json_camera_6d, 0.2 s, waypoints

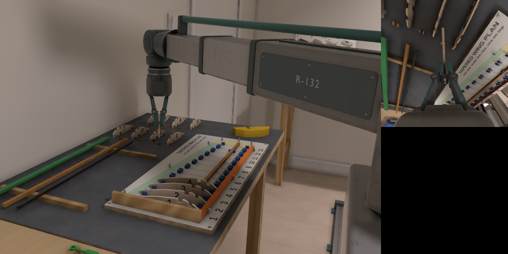R -92 -16 1121, -2 96 30, 100 0 8, 3. Camera 397, 2 -96 -29
{"arm": {"position": [-0.092, -0.016, 1.121], "rotation": [-0.075, -0.296, 0.952, 0.997, -0.001, 0.078], "gripper": 0.003}}

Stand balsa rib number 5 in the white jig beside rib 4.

{"arm": {"position": [-0.074, -0.003, 1.080], "rotation": [-0.289, -0.281, 0.915, 0.957, -0.069, 0.282], "gripper": 0.000}}
